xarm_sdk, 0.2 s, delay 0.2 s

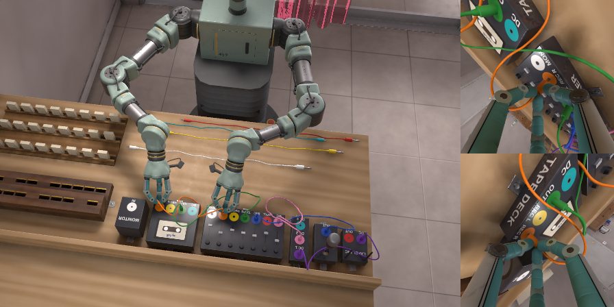R 727 -184 90, 69 9 -72, 71 13 70, 5, tips 0 -15 146, 8 4 144, -7 4 144. L 729 44 91, 68 -13 -72, -71 12 -69, 9, tips 0 20 147, 9 -4 144, -8 -4 143. Base. Camera 1314 124 1511, -49 -5 -87, -13 99 1
right.set_servo_cartesian([726.6, -184.3, 90.0, 135.9, 1.2, 99.1])
right.set_gripper_position(32)
right.move_thumb(0.0, -15.3, 146.3)
right.move_index(7.9, 4.1, 144.1)
right.move_middle(-7.0, 3.7, 143.5)
left.set_servo_cartesian([729.2, 44.4, 90.8, -136.2, -0.7, -99.9])
left.set_gripper_position(55)
left.move_thumb(0.0, 19.6, 146.9)
left.move_index(8.8, -3.6, 143.7)
left.move_middle(-8.0, -3.6, 143.4)
base.move(0.0, 0.0, 0.0)

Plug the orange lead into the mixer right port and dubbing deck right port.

right.set_servo_cartesian([723.4, -185.6, 70.4, 136.2, 1.1, 99.1])
right.set_gripper_position(0)
right.move_thumb(0.0, -15.2, 146.3)
right.move_index(-2.3, 0.3, 138.4)
right.move_middle(2.6, 0.6, 138.4)
left.set_servo_cartesian([726.3, 45.8, 66.8, -136.6, -0.7, -99.9])
left.set_gripper_position(0)
left.move_thumb(0.0, 20.4, 146.9)
left.move_index(-1.1, 0.4, 137.9)
left.move_middle(1.9, 1.4, 137.7)
base.move(0.0, 0.2, 0.0)
